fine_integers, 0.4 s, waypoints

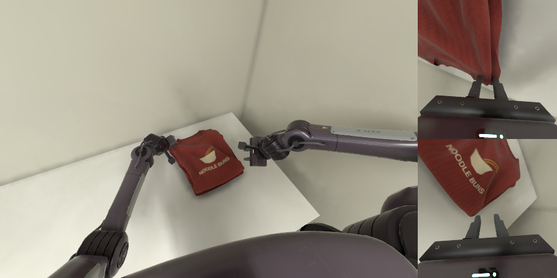R 462 -286 962, 49 8 -87, 85 -28 45, 30. L 663 40 874, 51 -22 -83, -16 93 -34, 25. Base. Head -15 50. Camera 130 -23 1536, 62 -17 -77, -26 -97 0
46162,-28591,96164,22437,17118,6677,2996,66338,4046,87406,-3334,25819,-4041,2516,0,0,0,-2632,8724

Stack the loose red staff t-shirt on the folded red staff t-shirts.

46153,-28577,96166,22435,17121,6675,2996,65982,5993,87695,-3336,25808,-4065,2638,-3,8,1,-2613,8734
